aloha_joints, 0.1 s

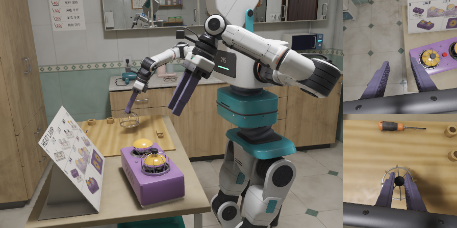R joints 90 77 -96 118 -119 70 65, 492 -398 151, 45 -15 -88, -31 -95 0, 22. L joints 107 75 -76 118 -91 91 38, 469 335 354, 50 -4 -86, -9 -100 0, 50. Torso joints 389. Base. Camera 744 1204 625, -28 -91 -30, -95 30 -4
[1.869, 1.302, -1.324, 2.055, -1.580, 1.594, 0.667, 0.39, 1.564, 1.352, -1.680, 2.060, -2.071, 1.230, 1.127, 0.17, 0.389, 0.000, 0.000, 0.000]

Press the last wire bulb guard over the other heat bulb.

[1.869, 1.302, -1.324, 2.055, -1.580, 1.593, 0.667, 0.39, 1.575, 1.251, -1.641, 2.112, -2.061, 1.309, 1.193, 0.00, 0.389, 0.000, 0.000, 0.000]
